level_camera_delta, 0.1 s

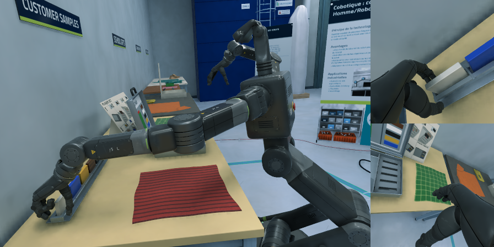R 188 151 1423, 0 100 0, -88 0 47, 96, tips 15 -12 123, 21 106 124, 4 106 125, -13 107 122, -28 104 102. L -417 415 607, 0 100 0, 100 0 6, 50, tips 15 -14 125, 24 -80 126, 7 -79 125, -10 -40 63, -22 -39 57. Base. Camera 1245, -2 26 96, 100 7 0

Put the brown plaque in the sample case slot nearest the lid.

R500500500500500500500t500500500 L500470502500500500498t500498500i500501500m500502500r500500503l500500501
